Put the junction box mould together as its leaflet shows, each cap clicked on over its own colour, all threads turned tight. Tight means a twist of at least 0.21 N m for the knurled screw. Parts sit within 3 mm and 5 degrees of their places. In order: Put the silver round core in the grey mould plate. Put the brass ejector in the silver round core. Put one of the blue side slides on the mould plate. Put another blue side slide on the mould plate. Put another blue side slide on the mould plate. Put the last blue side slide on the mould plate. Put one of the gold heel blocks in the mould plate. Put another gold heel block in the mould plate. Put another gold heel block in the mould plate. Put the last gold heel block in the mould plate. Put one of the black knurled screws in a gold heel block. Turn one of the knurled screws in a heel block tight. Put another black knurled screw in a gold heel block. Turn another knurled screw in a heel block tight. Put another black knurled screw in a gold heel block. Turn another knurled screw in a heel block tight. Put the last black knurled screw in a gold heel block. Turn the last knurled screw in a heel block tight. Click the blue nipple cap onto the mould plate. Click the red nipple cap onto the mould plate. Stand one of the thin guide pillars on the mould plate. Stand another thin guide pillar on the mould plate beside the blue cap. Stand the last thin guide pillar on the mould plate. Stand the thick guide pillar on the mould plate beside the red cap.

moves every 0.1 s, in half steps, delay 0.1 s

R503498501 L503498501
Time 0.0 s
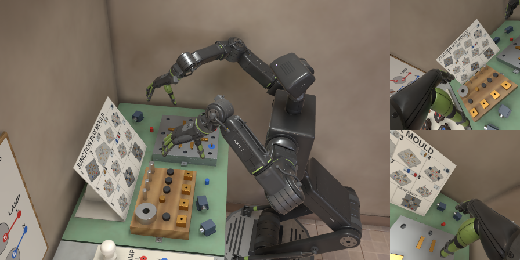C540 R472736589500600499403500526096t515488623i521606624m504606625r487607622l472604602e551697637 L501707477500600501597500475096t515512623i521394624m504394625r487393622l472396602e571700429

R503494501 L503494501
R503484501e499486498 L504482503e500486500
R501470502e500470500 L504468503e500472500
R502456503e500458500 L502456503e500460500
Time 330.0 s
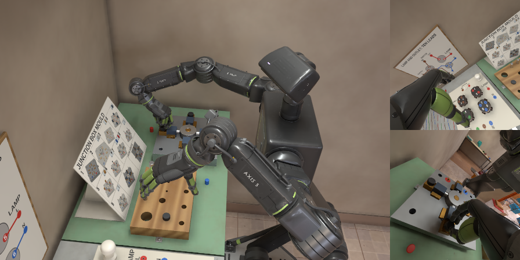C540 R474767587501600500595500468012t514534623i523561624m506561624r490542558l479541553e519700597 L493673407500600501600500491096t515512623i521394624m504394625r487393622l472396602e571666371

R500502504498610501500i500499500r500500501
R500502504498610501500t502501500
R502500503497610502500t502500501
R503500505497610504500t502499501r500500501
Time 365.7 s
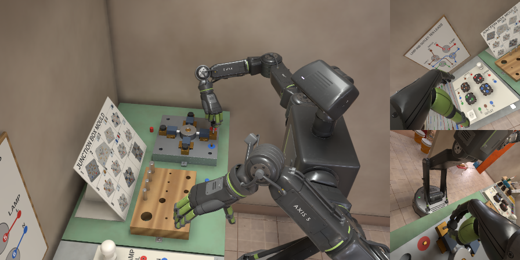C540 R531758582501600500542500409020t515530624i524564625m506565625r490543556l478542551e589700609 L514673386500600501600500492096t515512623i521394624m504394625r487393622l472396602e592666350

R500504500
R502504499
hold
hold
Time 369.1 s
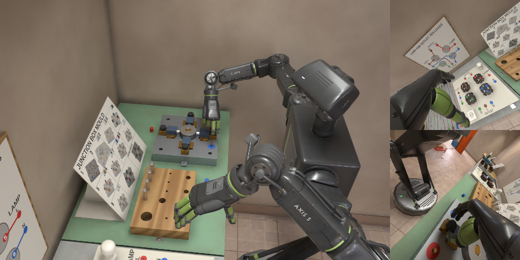C540 R531768582500600500521500402035t515522624i524572625m506572625r490541562l478540556e593701609 L514673386500600501600500492096t515512623i521394624m504394625r487393622l472396602e592666350

R499498498502400499500r500500502l500500502
R501500497502398499500r500500502e426496482
R502498499500398500500l501500501
R503496501500398500500r500499501l501500501
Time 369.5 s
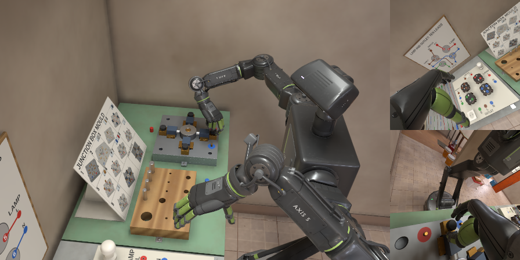C540 R531767582500600499583500444035t515521624i523572625m506572625r490541565l478540558e577700605 L514673386500600501600500492096t515512623i521394624m504394625r487393622l472396602e592666350

R503498501502398499500r500499501e459492484
R503500501503398501500
R502498499501398502500r500500501l500499501e478486489 Le501500502
R503500498502400499500e483474491
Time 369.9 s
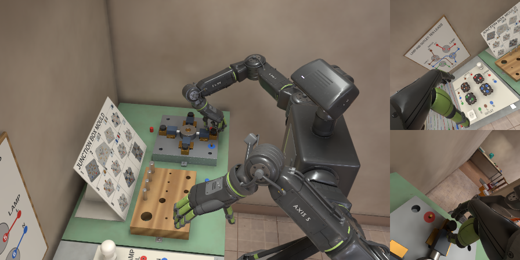C540 R531768582500600500599501517035t515521624i523572625m506572625r490540566l479539559e571699603 L514673386500600501600500492096t515512623i521394624m504394625r487393622l472396602e592666350

R503498501502400499500
R503498501500398500500
R503498501500400500500
R503498501500400500500
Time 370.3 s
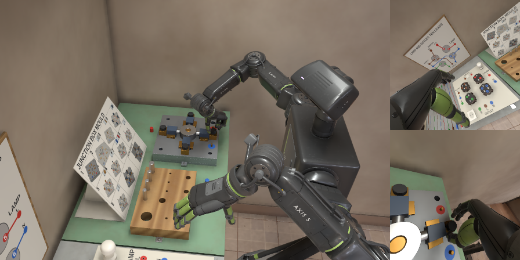C540 R531767582500600500560500580035t515521624i523572625m506572625r490540566l478539560e572696603 L514673386500600501600500492096t515512623i521394624m504394625r487393622l472396602e592666350

R503500501500400500500
R503500501500398500500
R503500501500398500500
R503498501500402500500
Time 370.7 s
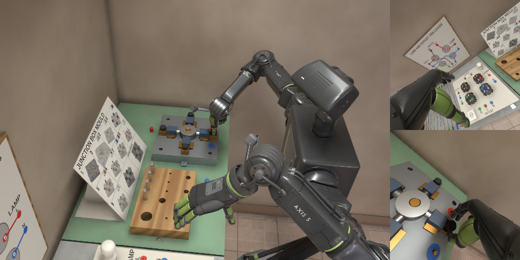C540 R531768582500600500498500600035t515521624i523572625m506572625r490540566l478539560e581697606 L514673386500600501600500492096t515512623i521394624m504394625r487393622l472396602e592666350

R500498500499414503500
R500498500499432503500
R501500502500460500500
hold
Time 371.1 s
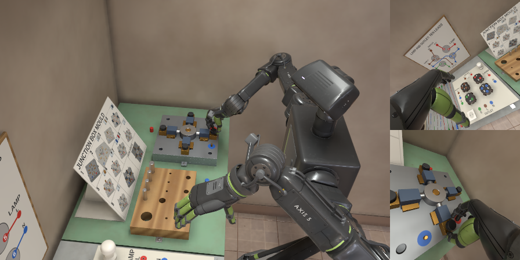C540 R531767582500600500442500582035t515521624i523572625m506572625r490540566l478539560e602701610 L515673386500600501600500492096t515512623i521394624m504394625r487393622l472396602e592666350

hold
hold
R500498500
hold
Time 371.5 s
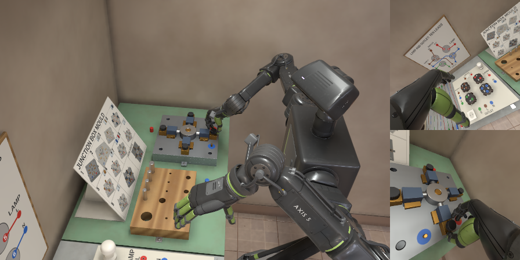C540 R531767582500600500442500581035t515521624i523572625m506572625r490540566l478539560e602701610 L514673386500600501600500492096t515512623i521394624m504394625r487393622l472396602e592666350

Rt500509500i500495500m500495500
hold
R500500500500504500500t500504500i500495500m500495500
R500500500500506500500t500498500i500495500m500495500
R501500502500512500500t501507498i500497499m500497499r500500499l500501499
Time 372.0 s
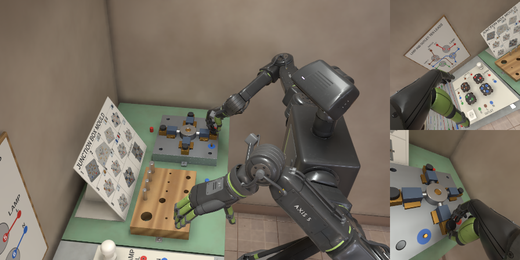C540 R531767582500600500443500582025t515527624i523567626m506566625r490540566l478539560e601701610 L515673386500600501600500492096t515512623i521394624m504394625r487393622l472396602e592666350

R500498500500520500500t502517495i499493497m500494497r500500497l501500498
R500498500500536500500t502523493i499490497m500492496l501501497
R498498501500554500500i498490497r500500497e436482492
R498498501500574500500t503524492i498488496m499491496r500500497l501500497
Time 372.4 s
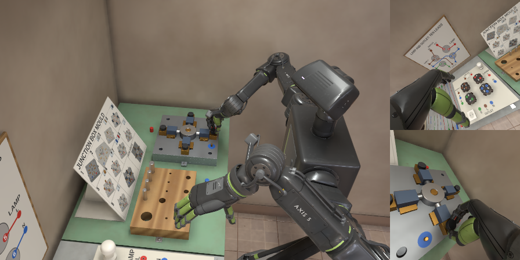C540 R531768582500600500457500590020t514529624i524565625m506563624r490540564l479539558e596700610 L515673386500600501600500492096t515512623i521394624m504394625r487393622l472396602e592666350

R499498503502592499500t505526490i498487495m499490495r500500497l500500498
R499496503502604499500t505529489i498486495m499489495r500500497l500500498e415486475
R499496503502608499500r500501497l500500498
R499496503502608499500m500490496l500501498
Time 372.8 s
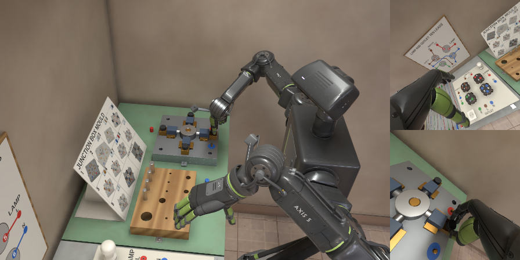C540 R531768582500600500529500596019t513529624i524564625m505563624r490540560l479540554e575696604 L514673386500600501600500492096t515512623i521394624m504394625r487393622l472396602e592666350

R500496504500608500500t507527489i498487496m500491496r500501497l500501498
R500496504500608500500t507526490i498488496l500501498
R502496503500608500500t507525491m500491496r500501498e491504496
R502496503500606500500t507524491i498489496l500501499
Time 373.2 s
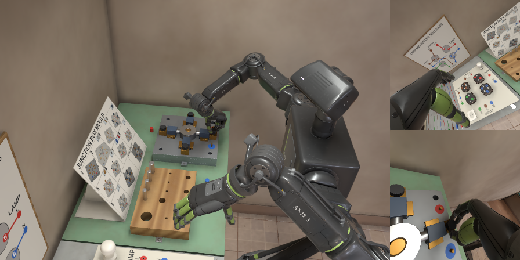C540 R531768581500600500583500555019t512530623i524564625m505563624r490541557l478541552e570698602 L514673386500600501600500492096t515512623i521394624m504394625r487393622l472396602e592666350

R503496505500606500500t506523492m500492497r500502499
R503496505500608500500t506523492
R503496505500608500500
R505496504500608500500e547500519 Le500502500
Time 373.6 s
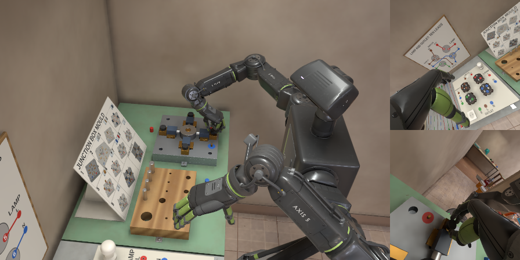C540 R531768582500600500596500470019t513530624i523565625m505563624r490543556l478542551e574700604 L514673386500600501600500492096t515512623i521394624m504394625r487393622l472396602e592666350

R504496503500608500500
R504496503498608501500
R505496502498608501500
R505496502498608501500
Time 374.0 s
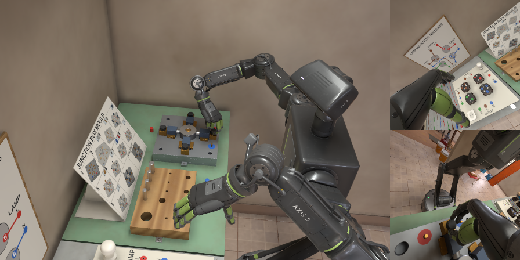C540 R531768582500600500546500411019t513530623i523565625m505563624r490543556l478542551e588700608 L514673386500600501600500492096t515512623i521394624m504394625r487393622l472396602e592666350

R505496502500608500500
R504496500500608500500
R504496500498608501500
R504496500498598501500
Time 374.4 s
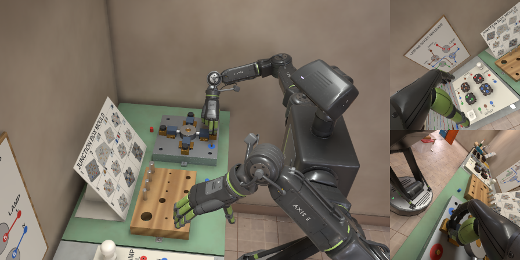C540 R531768582501600501469501405019t513530623i523565625m505563624r490543556l478542551e608701610 L514673386500600501600500492096t515512623i521394624m504394625r487393622l472396602e592666350

R503496498498582501500e572504489
R503496496499556503500t507523491i498487496
R503494496499526503500
hold
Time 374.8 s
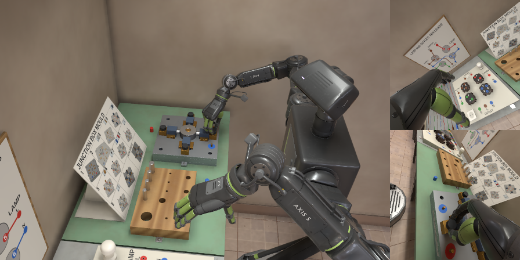C540 R531768583500600500426500432019t514530623i523566625m505563624r490543556l478542551e618702609 L514673386500600501600500491096t515512623i521394624m504394625r487393622l472396602e592666350

hold
R502494495500500500500
hold
hold
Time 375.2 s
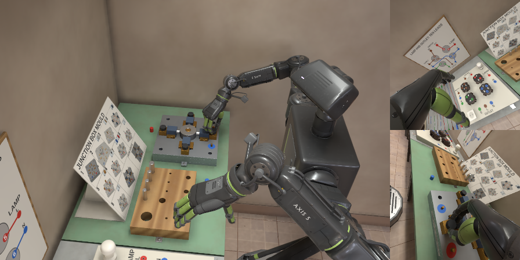C540 R531768583500600500425500433020t515530623i523566625m505563624r490543556l478542551e619702609 L514673386500600501600500492096t515512623i521394624m504394625r487393622l472396602e592666350

Rt502512497i499493498m500496498
R503496496500498500500t500501500i500499500m500499500
R503496496500496500500t500498500i500502500m500502500
R503496496501492502500t501496500i500504500m500504500
R503496496501482502500t501494500i500506500m500506500r500499502l500499501
R499496498500468500500t501494500i500504500m501506500r500496503l501497503
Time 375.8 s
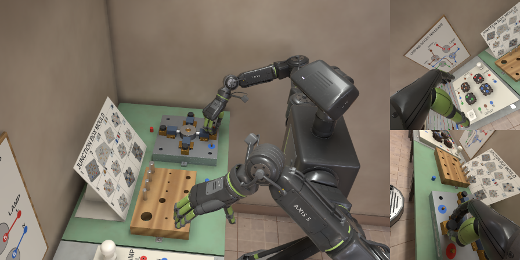C540 R531767582500600500430500428029t515525624i523570625m505568624r490543556l478541551e618702609 L515673386500600501600500492096t515512623i521394624m504394625r487393622l472396602e592666350

R498498501500450500500t500496500i500501500r500499505l500499504
R498500501500432500500r500499504l500499503
R500500500500414500500t500500501m500500501r499501505l500500502
R499498498500402500500m500500501l500501503
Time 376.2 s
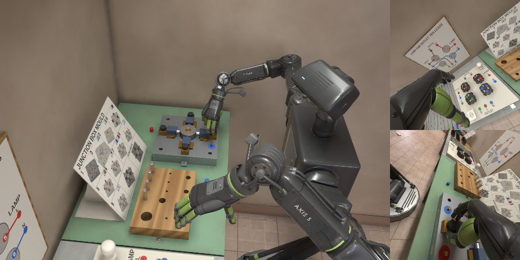C540 R531767582500600500463500407035t515521624i523572625m506572625r490541561l478540555e610702610 L515673386500600501600500492096t515512623i521394624m504394625r487393622l472396602e592666350

R499498498500396500500r500500503l501501503e403490495 Le502500499
R500498500500394500500l501500502
R500496500503394501500
R502500499503394501500r500499501l500499501
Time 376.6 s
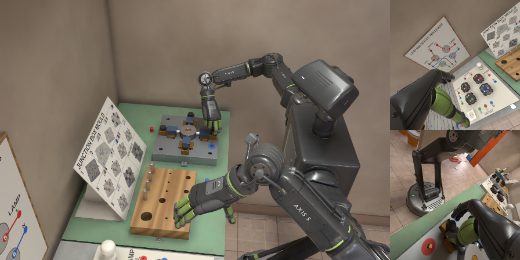C540 R531767582500600499548500412035t515522625i523572625m506572625r490541565l479540558e586700608 L514673386500600501600500492096t515512623i521394624m504394625r487393622l472396602e592666350

R501500502502396499500
R501500502502396499500e436492476
R502498499503394501500
R502498499503394501500l501500501
